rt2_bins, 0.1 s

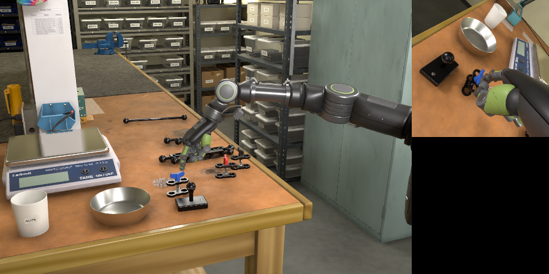R 655 -43 83, -11 -9 -99, 77 62 -14, 0, tips 33 71 88, 30 104 107, 6 47 62, -12 44 57, -26 42 54. Camera 160 963 535, 41 -86 -32, -90 -43 -1

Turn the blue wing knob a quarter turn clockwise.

0 128 127 126 128 128 128 255 128 128 128 128 128 128 128 128 128 128 128 128 128 128 128
